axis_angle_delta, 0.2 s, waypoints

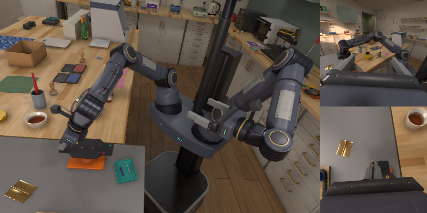R 684 -118 90, 37 -34 -87, -68 -73 0, 4. L 357 215 341, 7 -100 -7, -100 -6 -3, 110. Camera 848 453 702, -62 -52 -59, -71 69 14

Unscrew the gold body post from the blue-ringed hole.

right position: 0.1 -0.1 0.0; rotation: 0.00 0.00 1.00 43.9; gripper: 0.0
left position: 0.1 0.0 0.0; rotation: 0.64 -0.25 0.73 0.1
